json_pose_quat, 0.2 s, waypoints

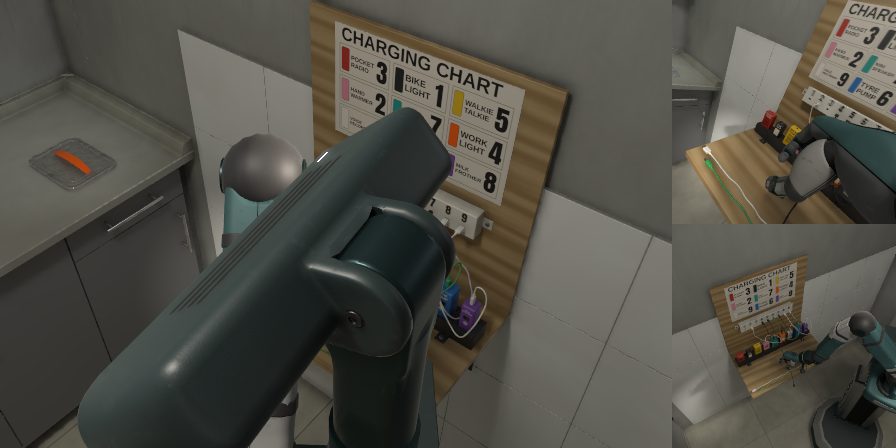R 86 -535 1015, 24 -28 -93, -32 -93 20, 14, tips 15 27 124, 15 67 125, 7 43 74. Base. Camera -49 366 1989, 3 -74 -67, -100 -4 0
{"arm": {"position": [0.086, -0.535, 1.015], "rotation": [0.122, 0.971, -0.146, 0.142], "gripper": 0.014, "thumb": [0.015, 0.027, 0.124], "index": [0.015, 0.067, 0.125], "middle": [0.007, 0.043, 0.074]}, "base": [0.000, 0.000, 0.000]}

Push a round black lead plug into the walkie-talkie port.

{"arm": {"position": [0.086, -0.536, 1.015], "rotation": [0.121, 0.971, -0.146, 0.143], "thumb": [0.016, 0.026, 0.124], "index": [0.015, 0.067, 0.126]}, "base": [-0.118, -0.013, 0.229]}
